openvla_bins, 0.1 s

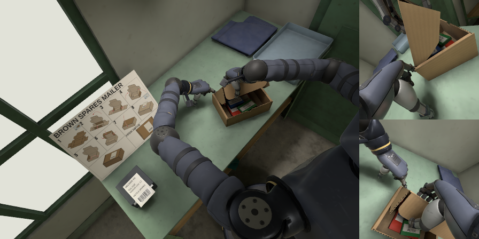R 224 -129 913, 14 53 84, -33 -77 55, 57, tips 14 10 124, 21 83 125, 4 82 125, -13 82 121, -28 84 110. L 128 -103 1052, 30 41 86, -85 52 5, 72, tips 15 12 123, 15 -106 124, 6 -44 74, -10 -40 66, -22 -39 59. Camera 1712, -14 -50 -86

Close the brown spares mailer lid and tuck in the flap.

130 133 129 140 123 130 147 128 128 128 128 128 128 128 128 128 128 128 128 128 128 128 128 128 128 128 128 128 191 128 128 128 128 128 128 128 128 128 128 128 128 128 128 128
